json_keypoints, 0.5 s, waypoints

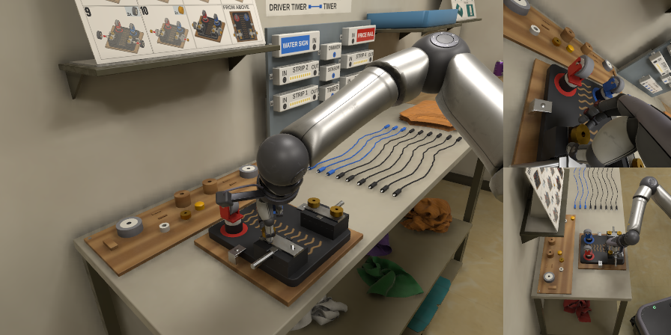R 450 -222 75, -1 1 -100, 50 -87 -1, 28, tips 12 19 104, 19 60 105, 5 60 106, -9 35 52. Base. Camera 247 249 426, 40 -82 -40, -91 -42 -5
{"arm": {"points": [450.7, -222.5, 194.7, 438.0, -201.0, 74.9, 462.0, -242.7, 74.5], "thumb": [12.4, 19.2, 104.2], "index": [19.3, 59.8, 105.1], "middle": [4.6, 60.0, 105.6], "ring": [-8.8, 35.0, 51.8]}, "base": [0.0, 0.0, 0.000]}

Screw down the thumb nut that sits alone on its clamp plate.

{"arm": {"points": [448.5, -222.9, 194.8, 424.5, -226.9, 74.9, 472.2, -218.2, 74.8], "thumb": [12.7, 18.7, 104.2], "index": [20.3, 60.1, 105.0], "middle": [5.4, 60.4, 105.5], "ring": [-8.8, 34.0, 54.8]}}
